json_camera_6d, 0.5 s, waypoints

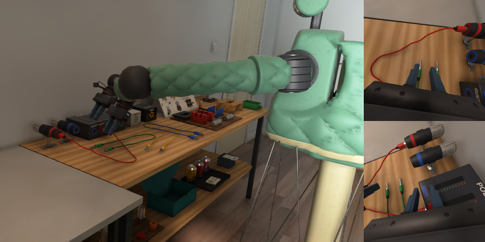R -433 -22 1716, -48 83 -28, -77 -24 60, 27. L -336 48 1582, -47 86 -21, -74 -25 63, 27. Camera 607, 9 -96 -28
{"right": {"position": [-0.433, -0.022, 1.716], "rotation": [-0.433, -0.496, -0.752, -0.765, -0.239, 0.598], "gripper": 0.027}, "left": {"position": [-0.336, 0.048, 1.582], "rotation": [-0.484, -0.450, -0.750, -0.737, -0.252, 0.627], "gripper": 0.027}}

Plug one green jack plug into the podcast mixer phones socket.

{"right": {"position": [-0.435, -0.025, 1.716], "rotation": [-0.390, -0.488, -0.781, -0.807, -0.229, 0.545], "gripper": 0.027}, "left": {"position": [-0.327, 0.062, 1.590], "rotation": [-0.448, -0.437, -0.780, -0.776, -0.242, 0.582], "gripper": 0.027}}
